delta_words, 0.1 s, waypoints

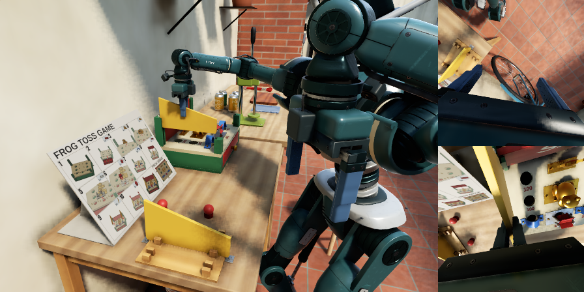R -134 320 1046, 0 100 0, 28 0 96, 9. L 137 209 334, 0 100 -1, 24 -1 -97, 110. Base. Camera 563, 0 40 91, 100 -1 0

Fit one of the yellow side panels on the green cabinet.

R left 1 down 19 tipaway 0 close 8 L down 1 tipaway 0 B500501500
